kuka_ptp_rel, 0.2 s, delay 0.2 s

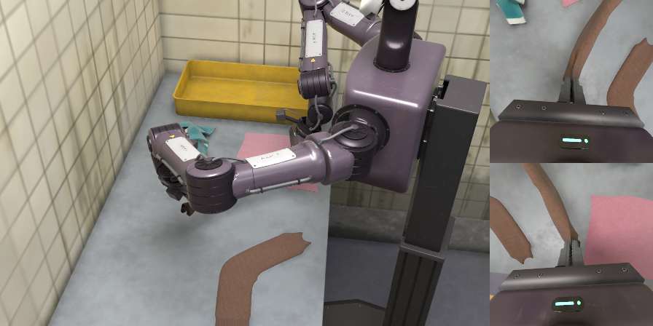R joints 96 30 -116 142 -67 -38 171, 311 -69 132, 36 17 -92, 42 -91 0, 3. L joints 93 49 -109 95 -59 20 38, 489 165 130, -8 -39 -92, -98 18 0, 4. Torso joints 791. Base. Camera -129 1230 1266, 31 -71 -64, -92 -40 0

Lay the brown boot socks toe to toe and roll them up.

R: PTP_REL {A1 0.01, A2 -0.06, A3 0.00, A4 0.09, A5 -0.09, A6 -0.07, A7 0.18}
R: GRIP(0.0)
L: PTP_REL {A1 0.03, A2 0.09, A3 0.02, A4 0.17, A5 0.00, A6 -0.07, A7 0.06}
L: GRIP(0.0)
SET_base({forward -1.0, left -0.1, turn_left 3.68})
